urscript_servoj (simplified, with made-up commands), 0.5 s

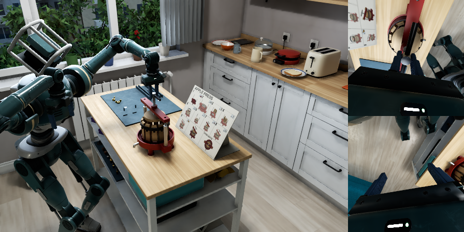R joints 127 48 -82 131 -47 99 -92, 249 -151 359, -1 0 -100, -1 100 0, 110. L joints -43 141 46 84 -54 85 -10, 500 274 326, 0 -1 -100, -64 -76 0, 24. Torso joints 379. Base. Camera 1099 -1024 1000, -30 82 -49, 94 34 -1
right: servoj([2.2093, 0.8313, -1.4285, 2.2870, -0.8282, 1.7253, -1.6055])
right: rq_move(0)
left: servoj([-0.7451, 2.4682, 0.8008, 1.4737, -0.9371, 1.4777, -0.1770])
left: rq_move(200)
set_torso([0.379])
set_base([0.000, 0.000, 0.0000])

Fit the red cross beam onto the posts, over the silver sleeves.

right: servoj([2.2099, 0.8337, -1.4276, 2.2901, -0.8274, 1.7247, -1.6046])
left: servoj([-0.7547, 2.4615, 0.7907, 1.4951, -0.9471, 1.4513, -0.1696])
left: rq_move(253)
set_base([0.000, 0.000, -0.0001])
